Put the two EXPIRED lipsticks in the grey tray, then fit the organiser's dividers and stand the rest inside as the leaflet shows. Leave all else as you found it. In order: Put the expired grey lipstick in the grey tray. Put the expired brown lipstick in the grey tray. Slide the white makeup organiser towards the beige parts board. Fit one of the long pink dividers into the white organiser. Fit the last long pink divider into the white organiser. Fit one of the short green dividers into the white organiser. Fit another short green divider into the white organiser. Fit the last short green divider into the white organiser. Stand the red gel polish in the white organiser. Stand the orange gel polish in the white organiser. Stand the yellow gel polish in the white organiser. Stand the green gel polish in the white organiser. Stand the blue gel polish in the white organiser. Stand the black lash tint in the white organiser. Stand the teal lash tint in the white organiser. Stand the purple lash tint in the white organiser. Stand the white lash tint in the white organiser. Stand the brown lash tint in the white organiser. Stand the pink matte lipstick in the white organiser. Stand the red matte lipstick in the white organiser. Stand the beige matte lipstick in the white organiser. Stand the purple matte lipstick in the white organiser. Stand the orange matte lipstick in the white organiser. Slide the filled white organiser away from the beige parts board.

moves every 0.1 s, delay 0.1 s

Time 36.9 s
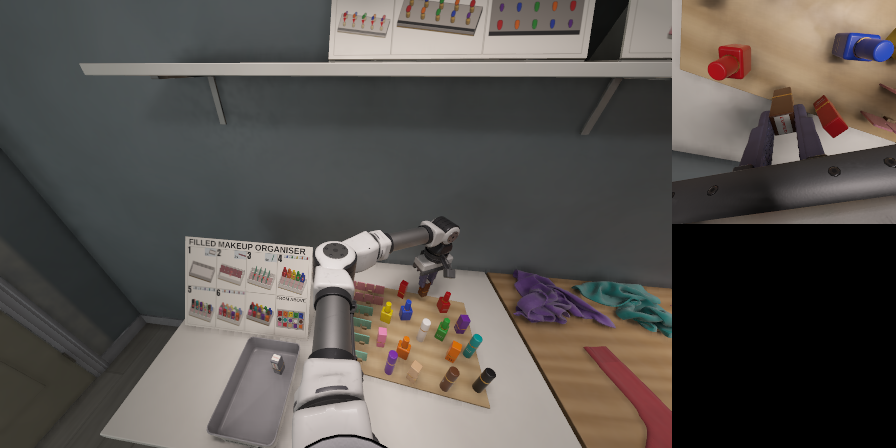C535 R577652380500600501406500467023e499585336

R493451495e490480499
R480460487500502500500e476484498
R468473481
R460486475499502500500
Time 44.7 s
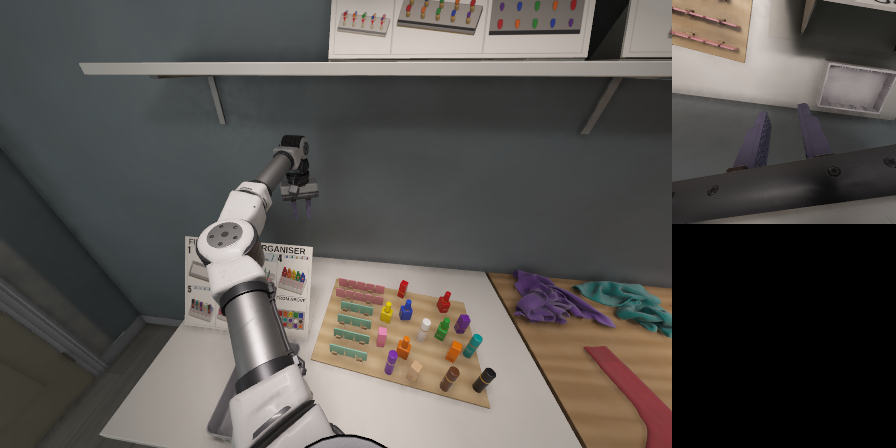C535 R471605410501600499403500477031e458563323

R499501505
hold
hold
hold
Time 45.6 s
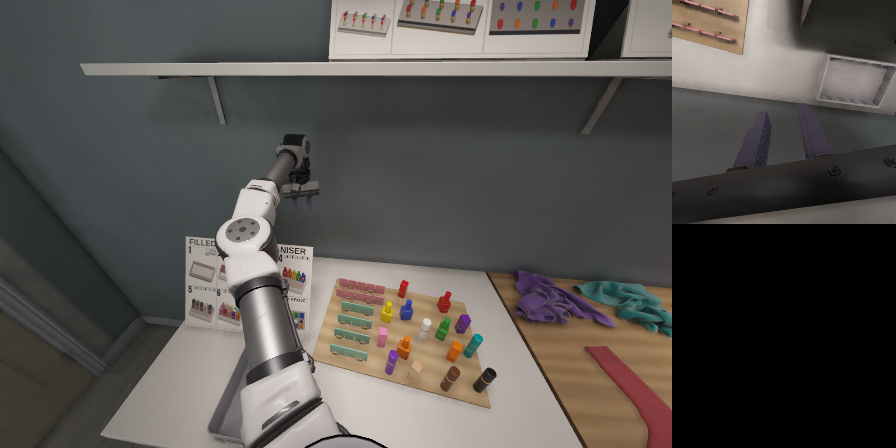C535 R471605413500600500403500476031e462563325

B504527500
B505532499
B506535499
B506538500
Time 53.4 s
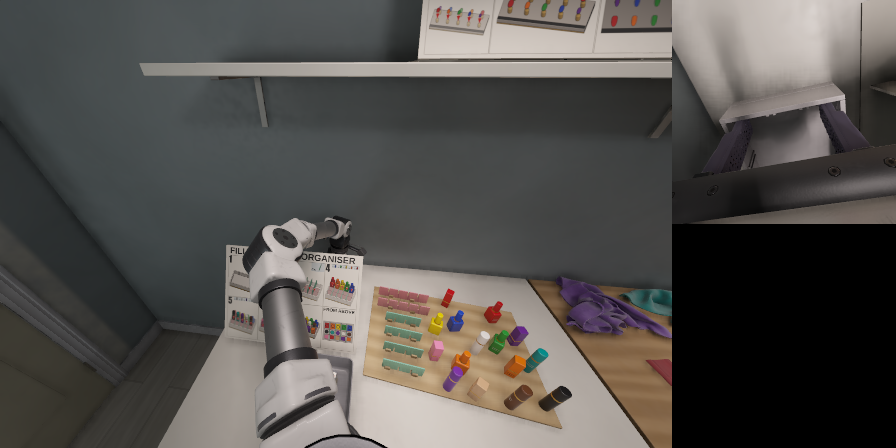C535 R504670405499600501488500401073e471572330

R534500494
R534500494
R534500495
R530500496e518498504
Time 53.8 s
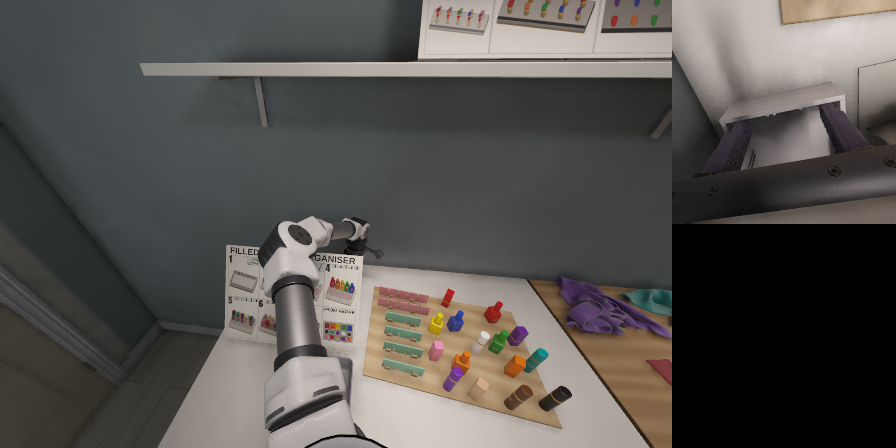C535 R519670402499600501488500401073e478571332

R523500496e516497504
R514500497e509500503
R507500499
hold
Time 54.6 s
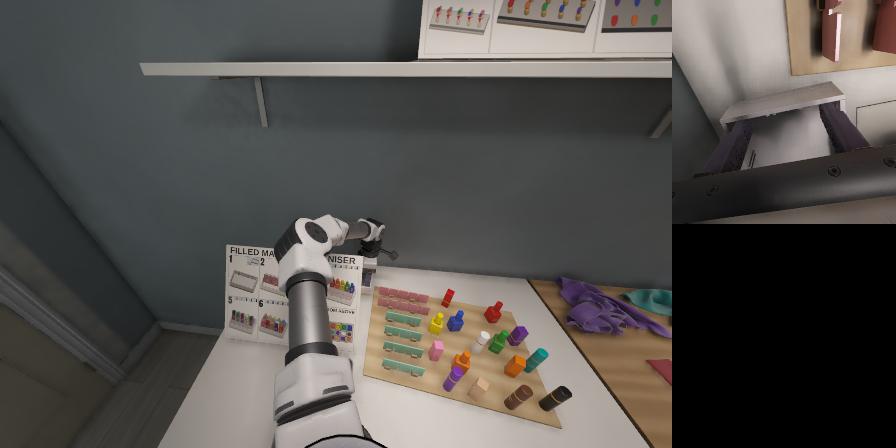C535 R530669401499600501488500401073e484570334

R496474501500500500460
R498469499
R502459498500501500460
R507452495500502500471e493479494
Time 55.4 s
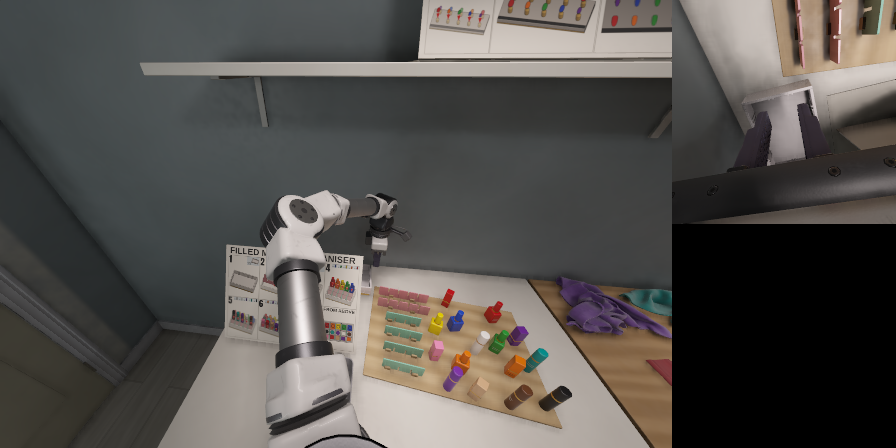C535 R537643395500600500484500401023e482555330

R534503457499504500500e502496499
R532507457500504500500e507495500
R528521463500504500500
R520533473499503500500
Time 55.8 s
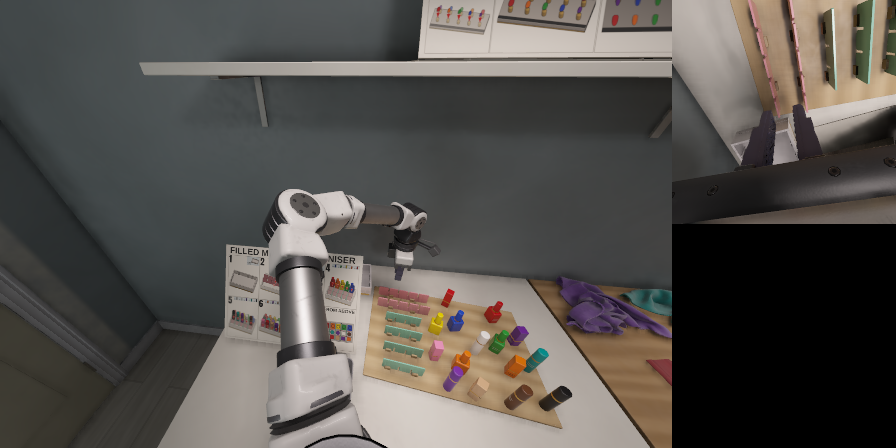C535 R552644376500600500478500402021e483553329

R511533485
R504526494
R501515499
R500507500
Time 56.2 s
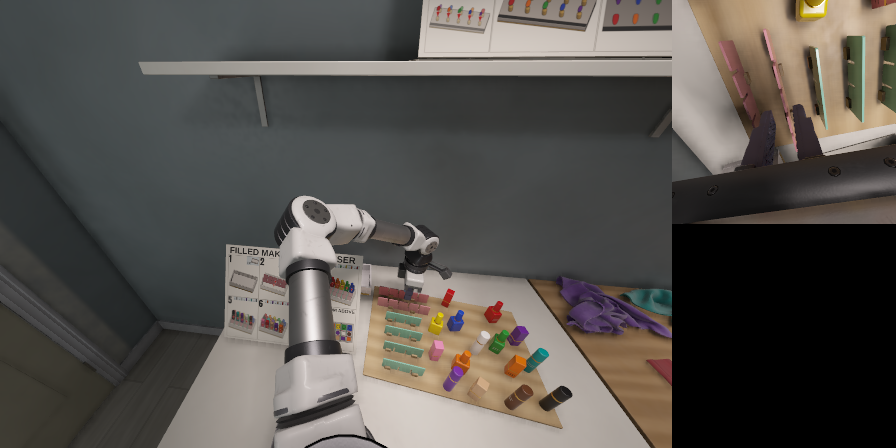C535 R558656369499600499475499403021e487558332

hold
hold
hold
R499507500501500500500
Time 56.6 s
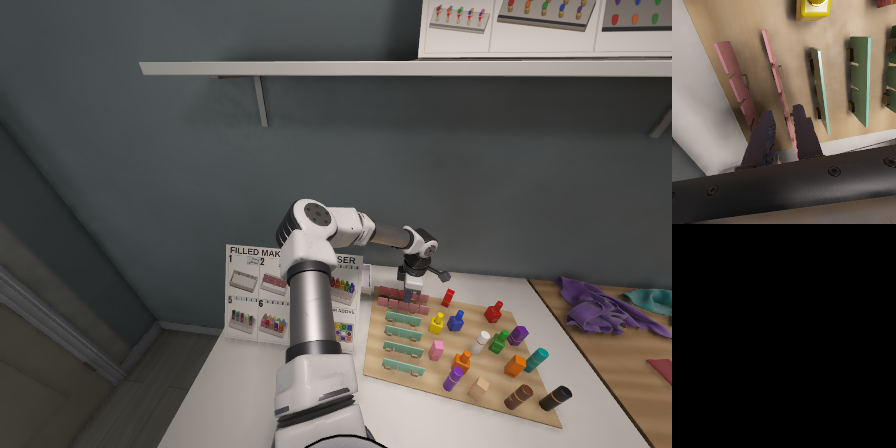C535 R558658369500600499475499403021e487559332

R498514501
R498519501
R499521500
R499519500
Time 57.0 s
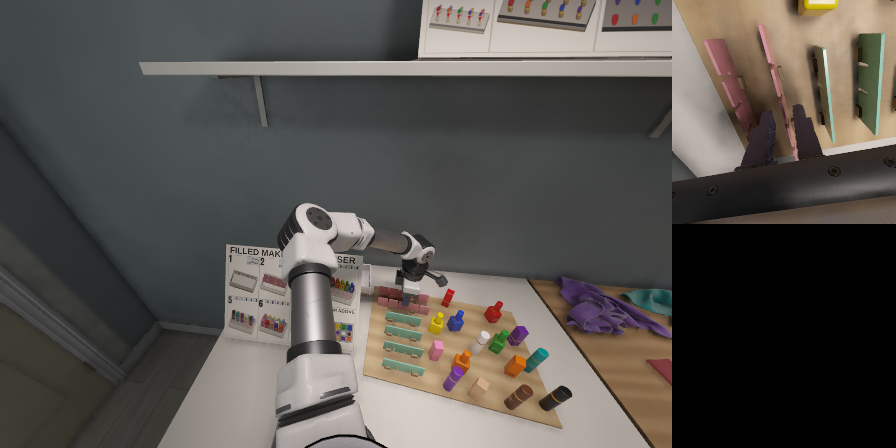C535 R557664369500600500475499403021e487562333

R500515500
R500509501501499500500
R500505501
hold
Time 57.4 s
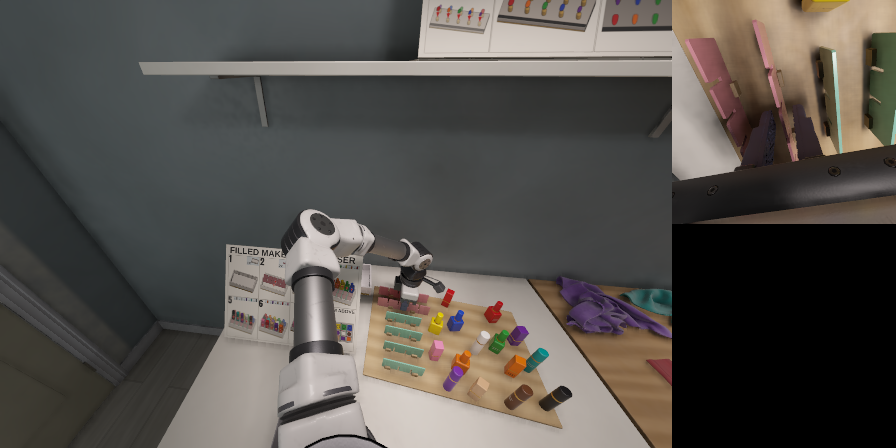C535 R557670369500600500476500403021e488566334

hold
hold
R500500500500500500480
hold
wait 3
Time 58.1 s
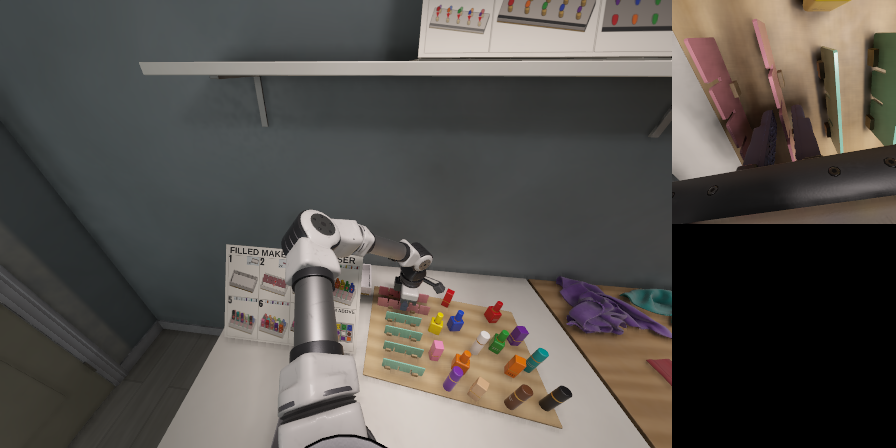C535 R557670369499600500476500403011e488566334

hold
R500495499
R500485499
R500472500
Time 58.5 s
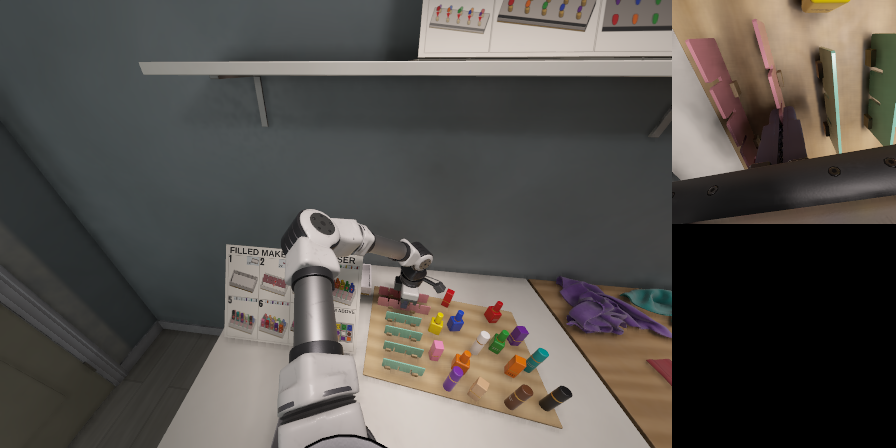C535 R557669369500600500476500403002e488565334

R499458500
R498449501
R495447505e488477491
R488453513e484489493
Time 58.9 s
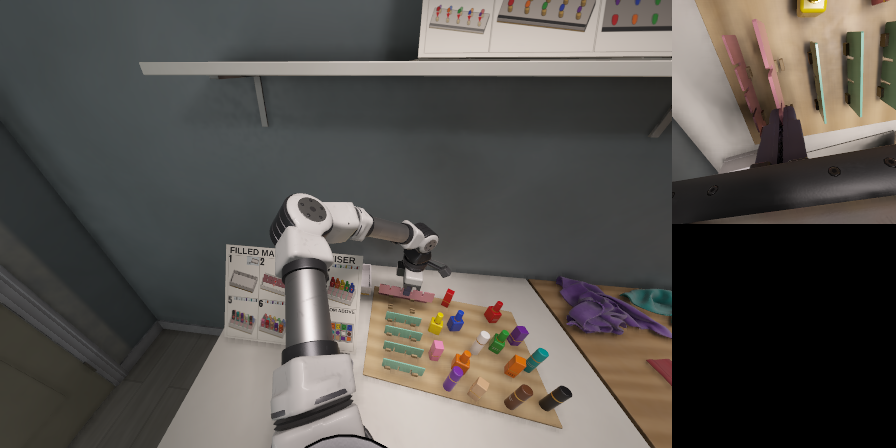C535 R557650370500600501476501403002e485556331

R476464525499498500500
R467478534499497500500
R464490538500497500500
R462497539500497500500
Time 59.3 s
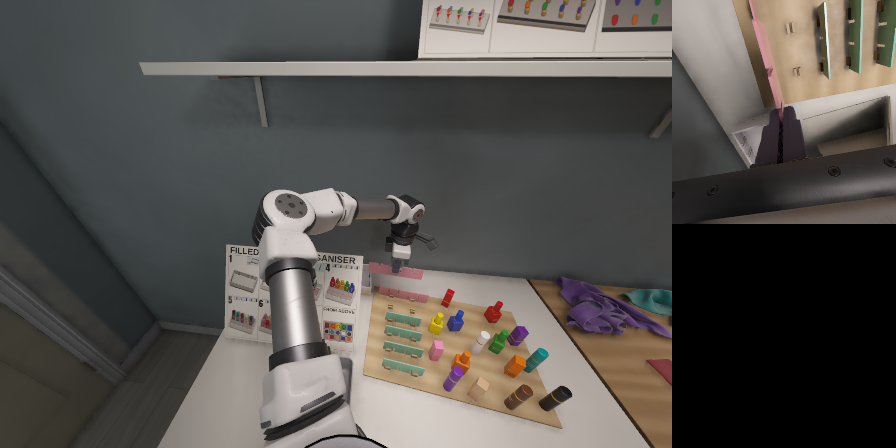C535 R546636381500600500479500402002e478553328

R460500539500497500500
R457500536500497501500
R454500532501497501500
R454507527501496500500
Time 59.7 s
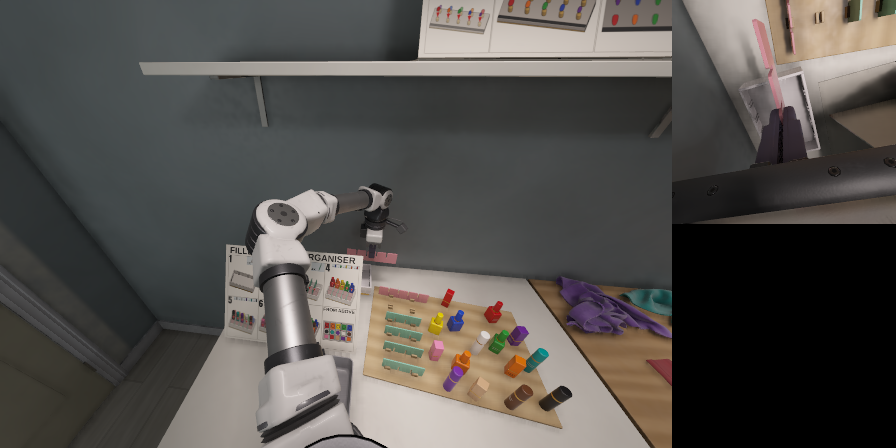C535 R528636397499600499483499401002e474557328

R457518521500496500500
R468532515
R482544509
R493544504
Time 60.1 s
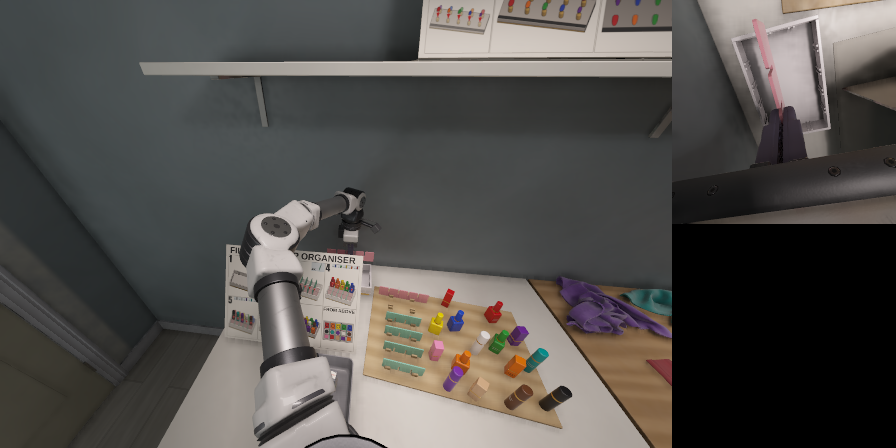C535 R512646405500600499487499401002e470565329

R498533501
R500519500501499500500
R501509499
R500503500
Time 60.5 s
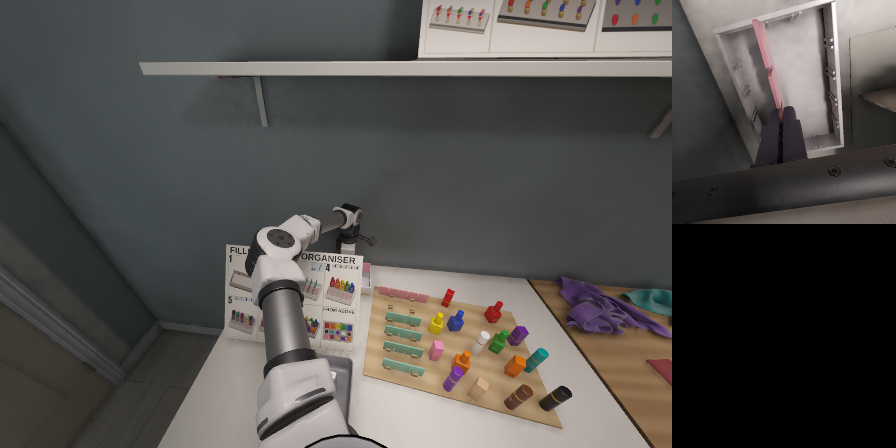C535 R511659406499600500488500401002e470573330

hold
hold
hold
R502504498
R503508498
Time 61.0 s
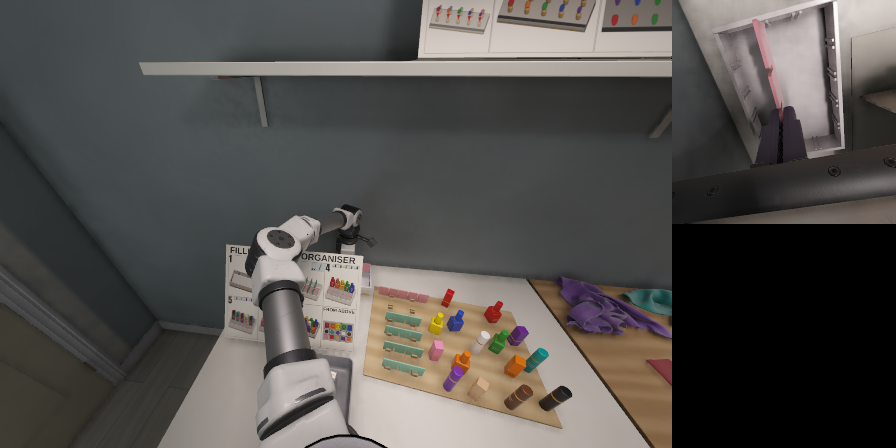C535 R511659406499600500488500401002e470573330

R502507498
R501503499
R500501501
R500501502
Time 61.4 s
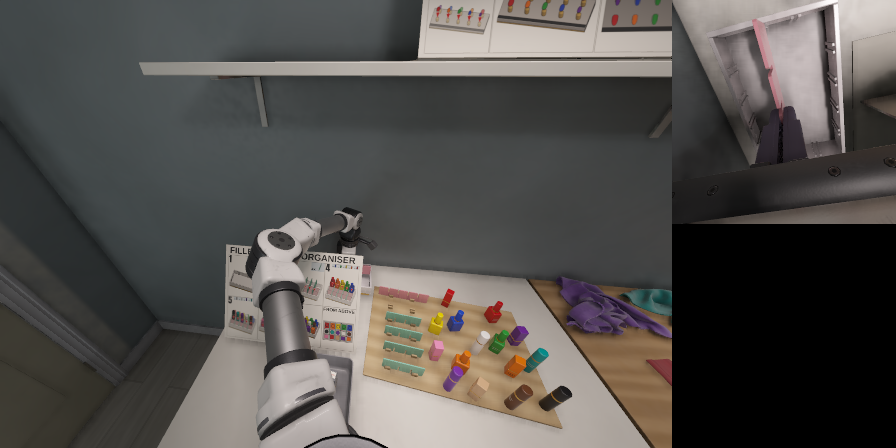C535 R511661405499600500488500401002e470574330

R500501503
R501501503
R501502500500501500500
R500500498
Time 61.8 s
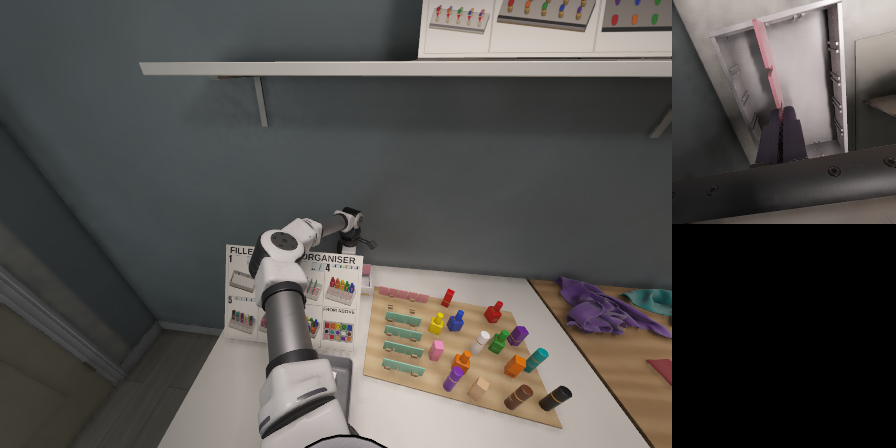C535 R512662406499600499488499401002e472575331

R500500498
R500500498
R500501499
R500502500
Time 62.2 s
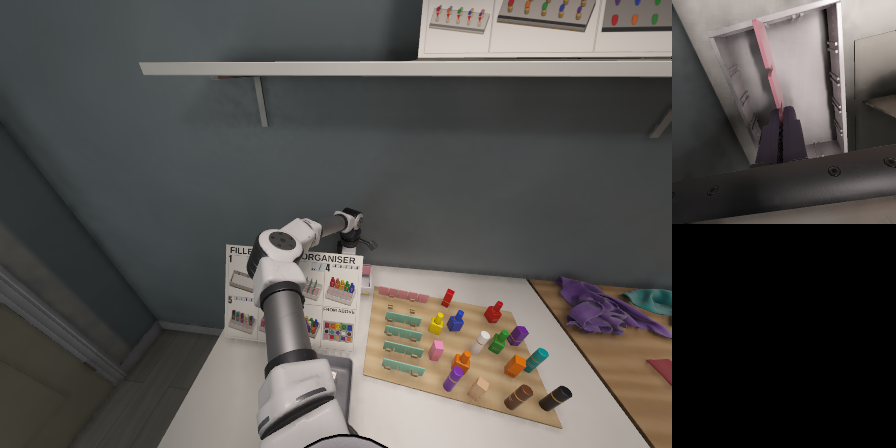C535 R511662405499600500487500401002e471575330

R500505500
R500506500
hold
R500501500
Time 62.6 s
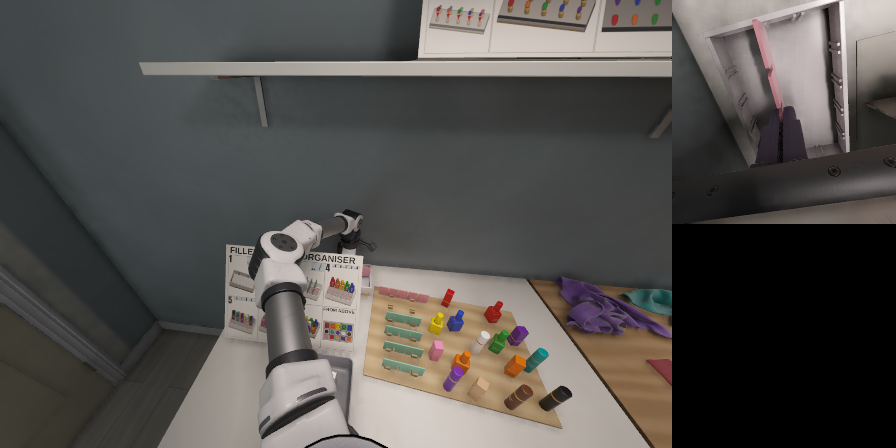C535 R511664405499600500487500401002e471576331

hold
hold
R500507500
R500513500
R500513500
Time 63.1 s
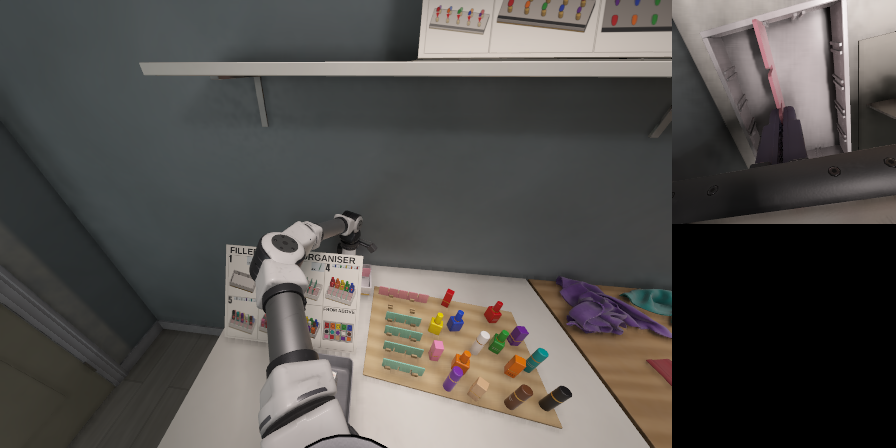C535 R512666405499600500487500401002e472577331

R500509500
R500505500
hold
hold
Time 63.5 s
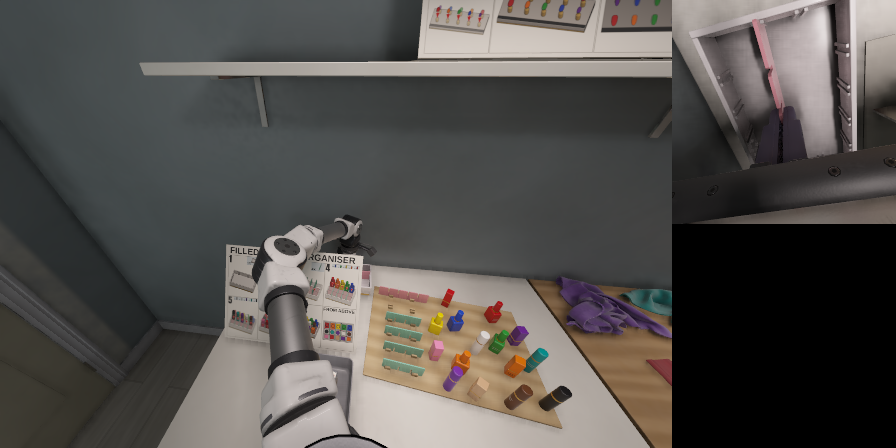C535 R512669405499600500487500401002e472579331

R500502500500499500518
hold
R500502500500500500500
hold
hold
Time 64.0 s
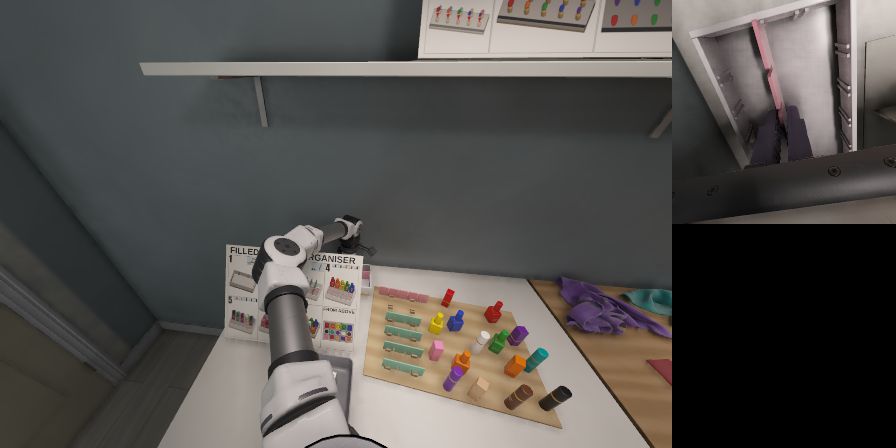C535 R512669405499600500487500401016e472579331

hold
R500495500
R500488500
R500479500
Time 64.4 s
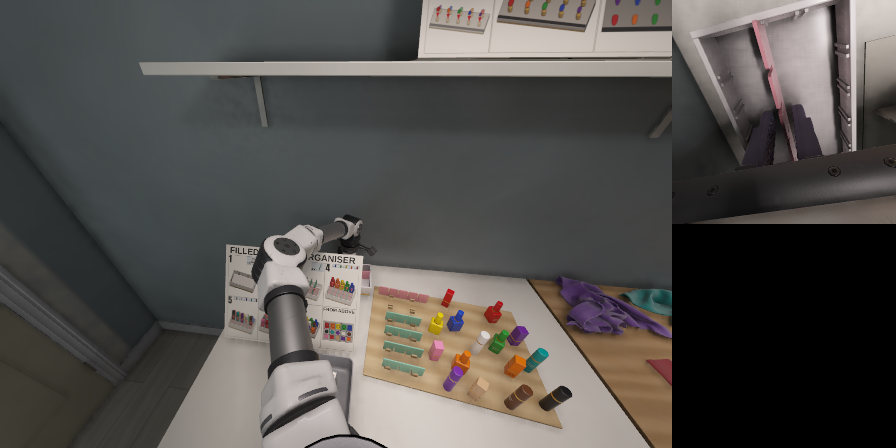C535 R512668405499600500487500401020e472579331

R500472500
R502463499e498476497
R506453499500501500500e500472497
R518455497500502500500e507474499
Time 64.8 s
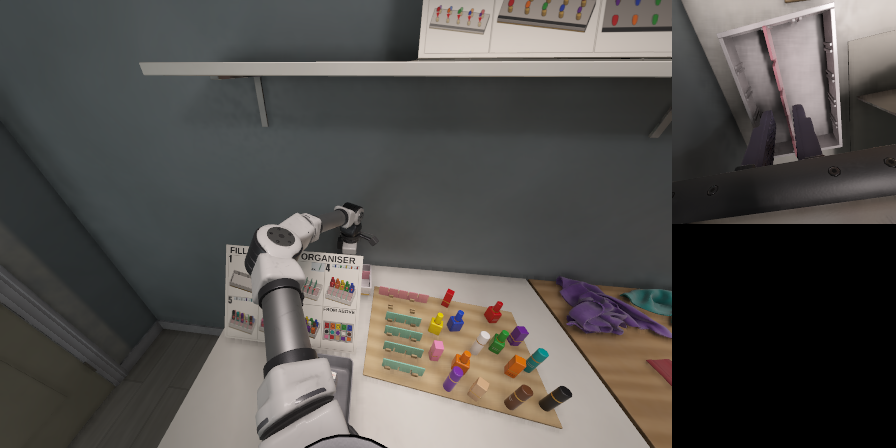C535 R512654405499600500487500401020e471572330

R534467495500502500500
R547482490499503500500
R551493485499504500500
R550499478500504500500
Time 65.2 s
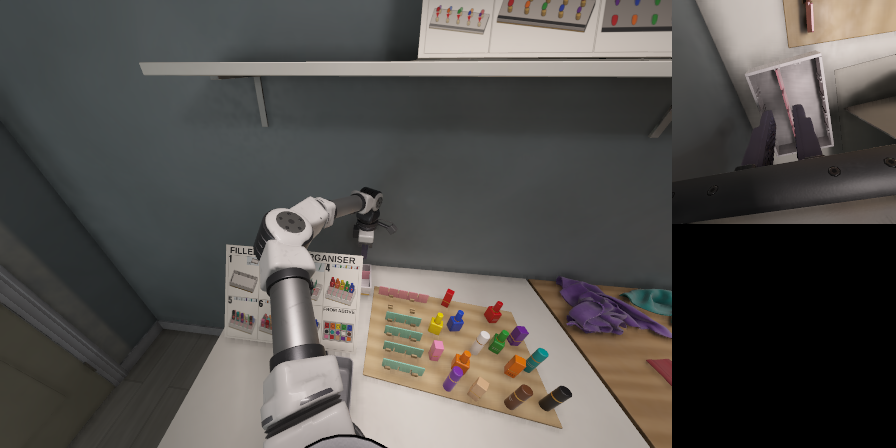C535 R528642402499600500483500401020e476563330

R548500472500503500500
R546502469500503500500
R544506468500503500500
R539516471500503500500
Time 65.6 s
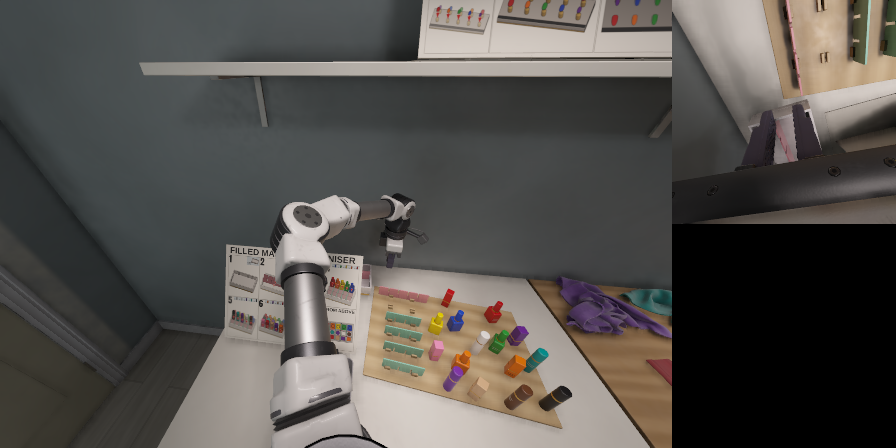C535 R548643390499600500478500402020e484560332

R531530476500503500500
R521535485
R510530493
R503519498
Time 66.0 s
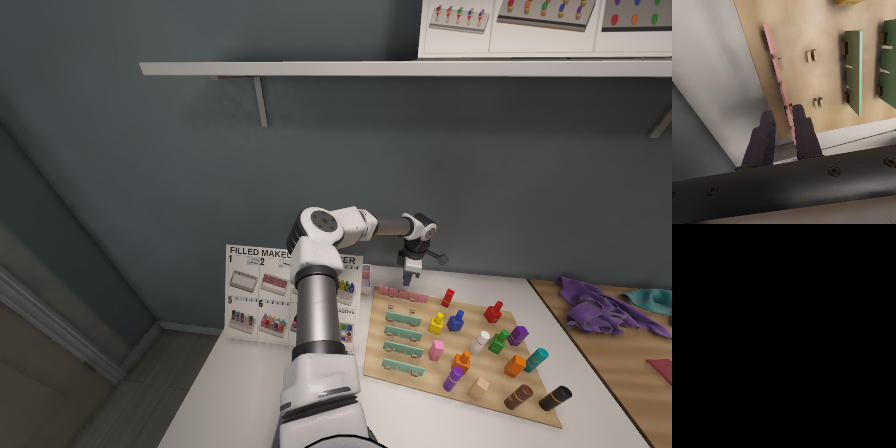C535 R560654381499600500475500403020e490564334

R500510499
R500504501
hold
hold
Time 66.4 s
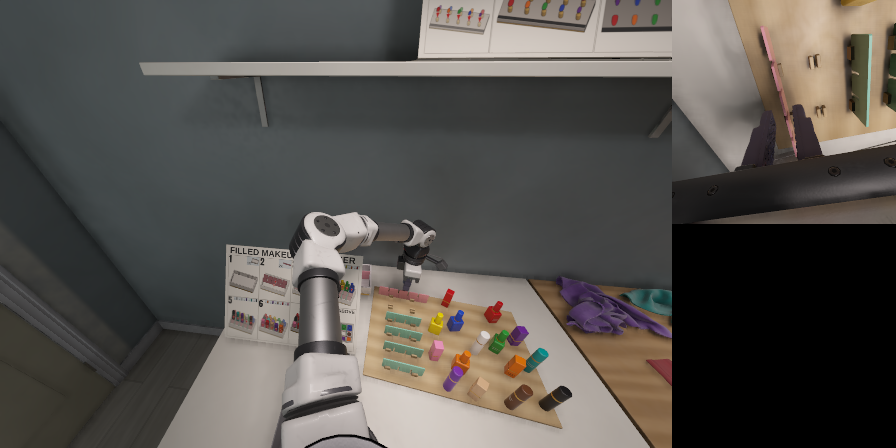C535 R561659381499600500475500403020e491567334

hold
R499506500499500499500
R499514500
R499519500
R500520500
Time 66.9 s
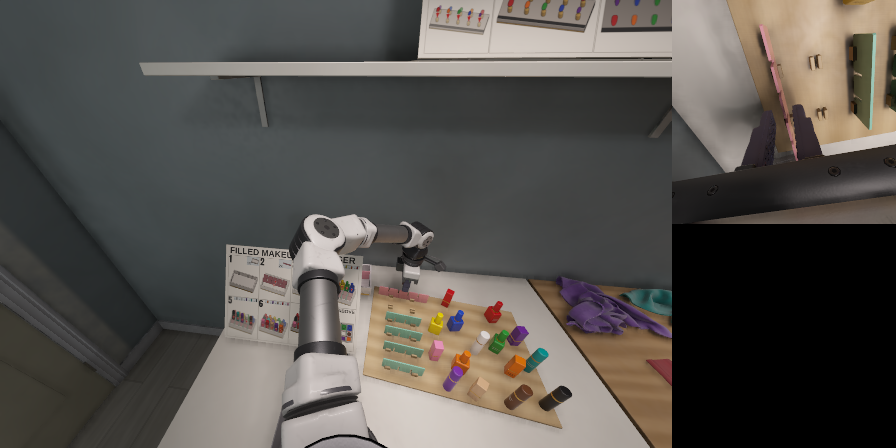C535 R560662381500600499475499403020e491570335

R500518500
R500514500
R500509501
R500505500
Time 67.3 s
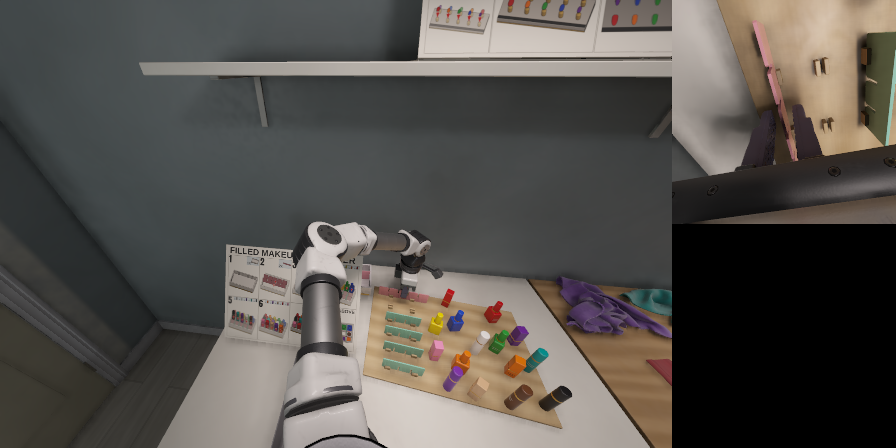C535 R560669381500600499475499403020e492574335

R500502500
hold
hold
R500500500500500500480
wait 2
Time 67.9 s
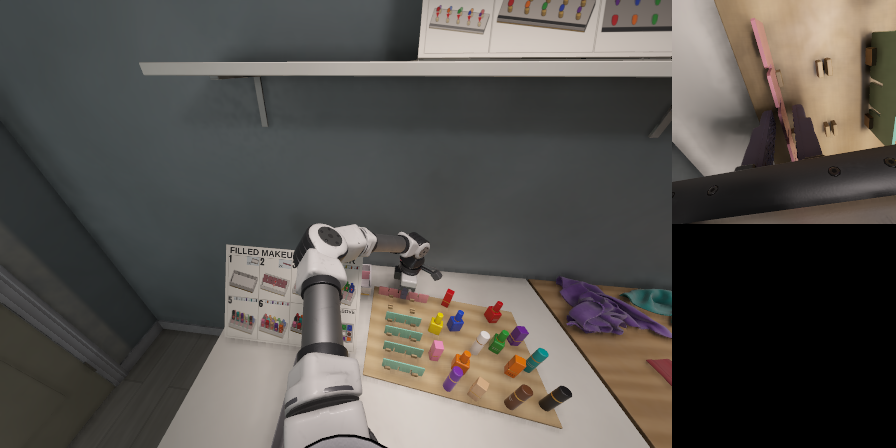C535 R560670381500600499475499403020e492575335

hold
hold
hold
R500498500
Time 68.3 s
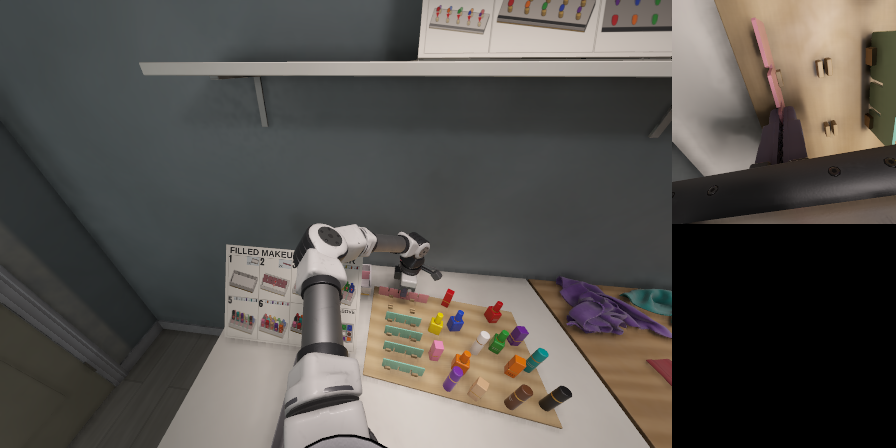C535 R560670381500600499475499403002e492575335

R500491499
R500481499
R500467499
R499456500e494472495
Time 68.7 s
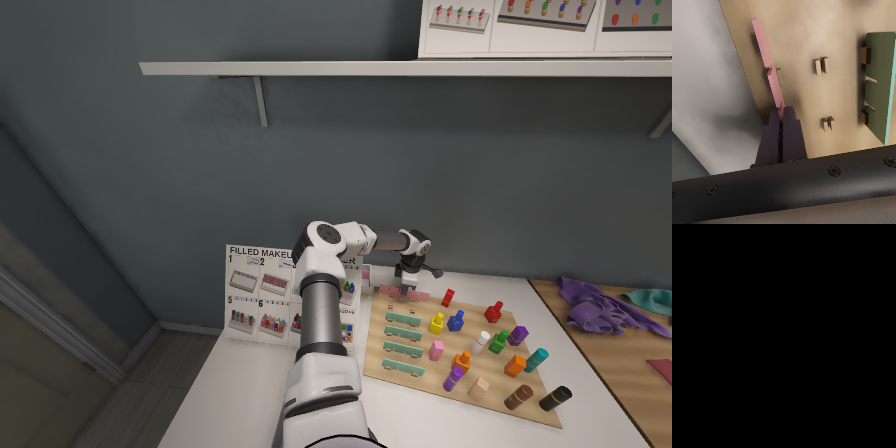C535 R560666381500600499475499403002e492572335

R498450501
R494450503
R481457508500499500500
R469466514500497500500
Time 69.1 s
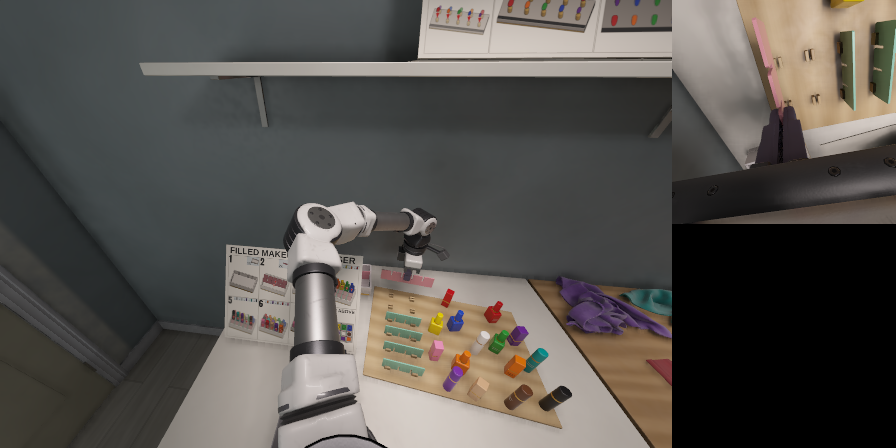C535 R559646382500600500475500403002e489561333

R460480519499497500500
R454492521499497500500
R452498520500496500500
R450500518500497500500
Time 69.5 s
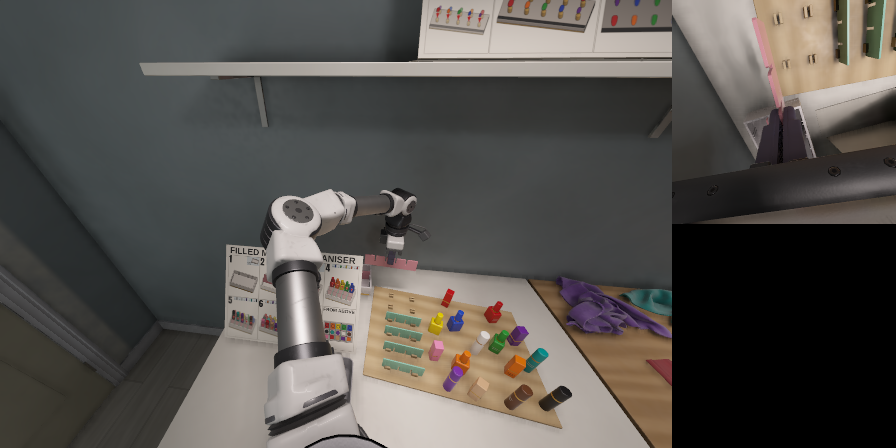C535 R543636389500600499479499402002e479557330

R449500516500497500500
R450503512500497500500
R455514509500497500500
R463528506500497500500e484511496
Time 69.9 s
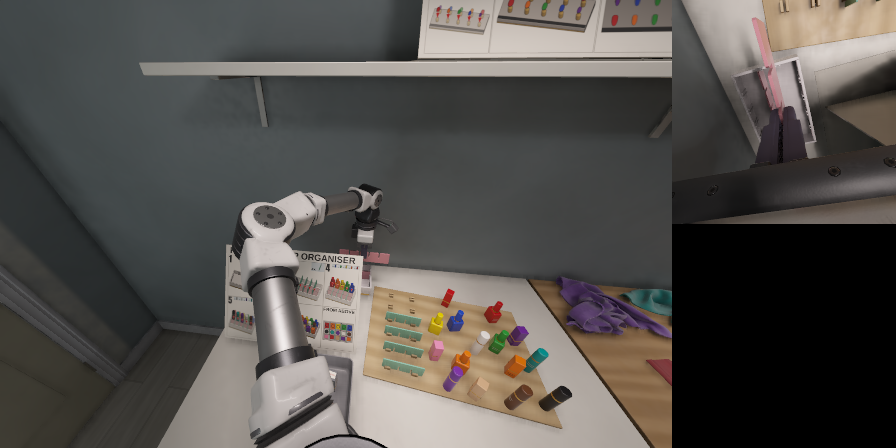C535 R521637396500600499484499401002e468558326

R477540503
R490544502501499501500
R497537501
R500525500
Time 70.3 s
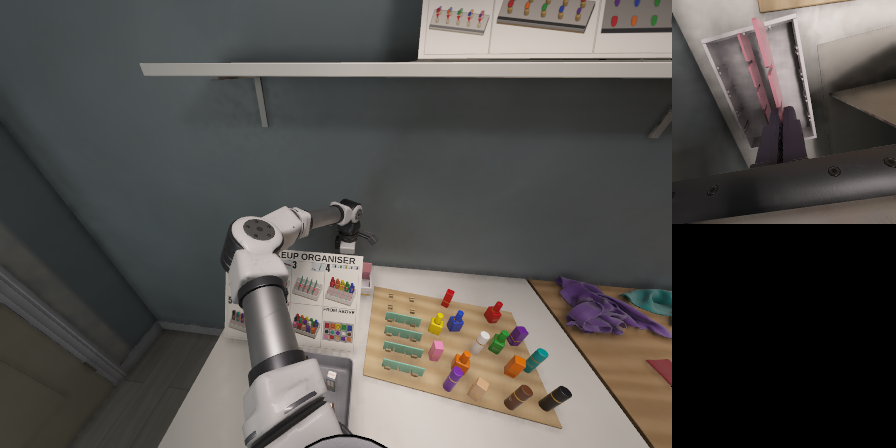C535 R510652397500600499487499401002e463565326

R500512500
R500504500
R500501500
hold
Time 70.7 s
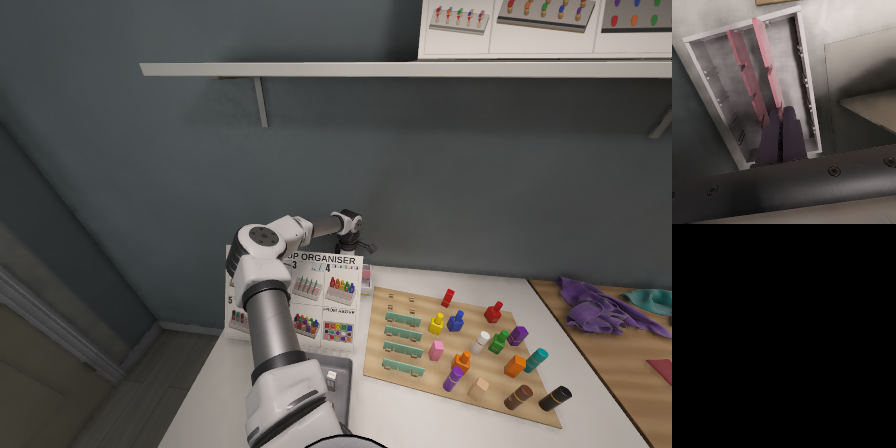C535 R510659397500600500487500401002e464569327

hold
hold
R500503499
R501507499
R501507499
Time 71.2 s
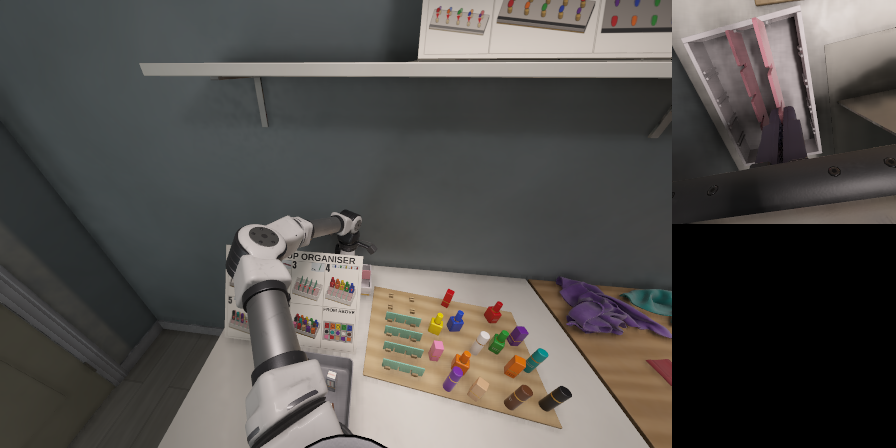C535 R510660397500600500487500401002e464569327

R501504499
R500502500
R500501502500499499500
R500501503
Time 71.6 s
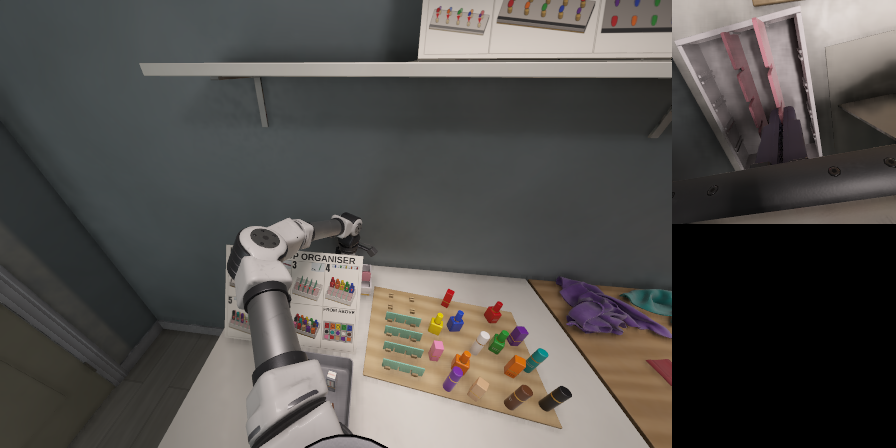C535 R510662397500600500487500401002e464570327

R500501502500501500500
R500501500
R500501499
R500501498
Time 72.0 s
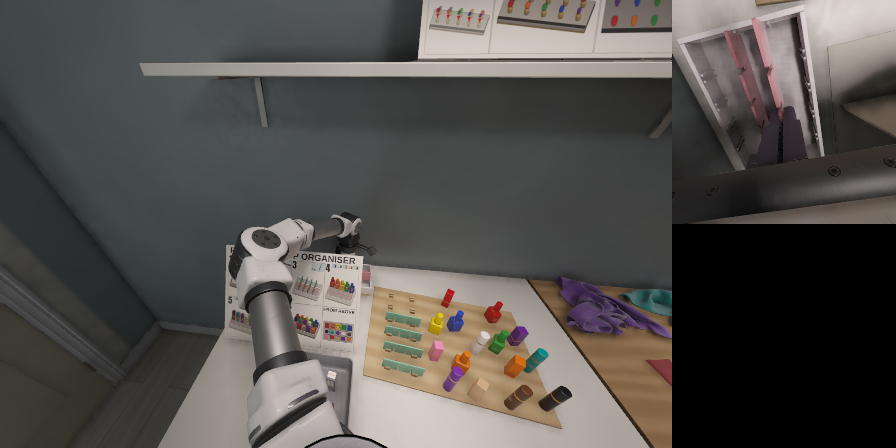C535 R510662398500600499488499401002e464571327

hold
R500502499
R500502500
R500504500
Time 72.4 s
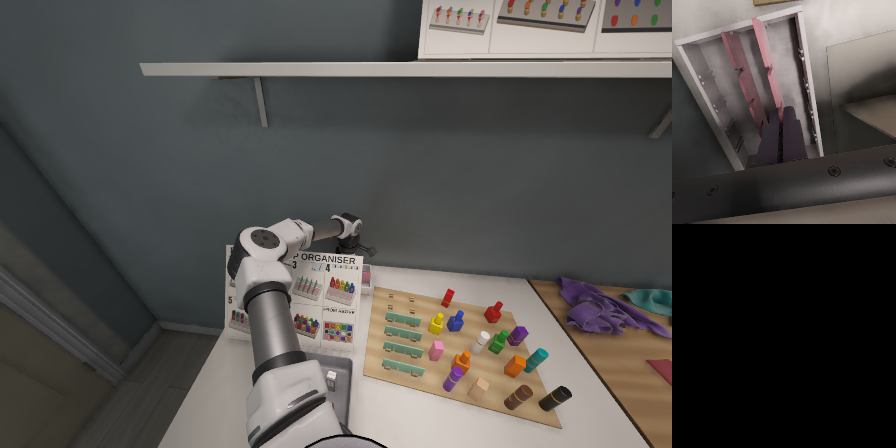C535 R510662397500600500487500401002e464571327

R500506500
hold
hold
hold
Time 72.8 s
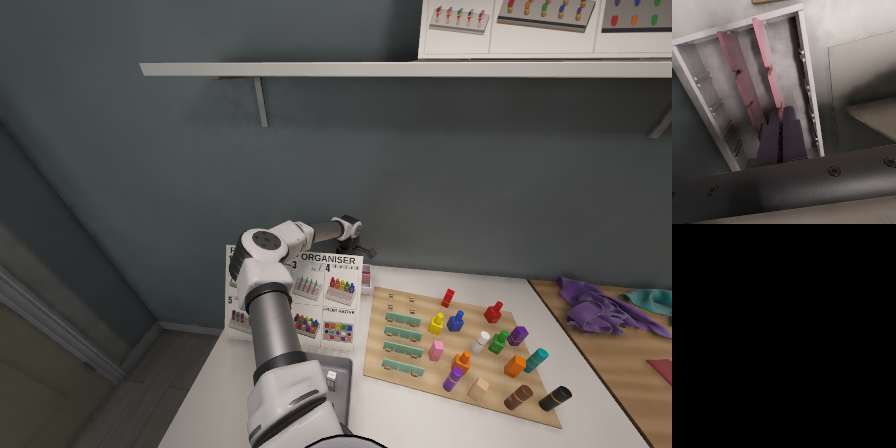C535 R510664397500600500487500401002e464572327

R500506500
R500513500
R500513501
R500509500
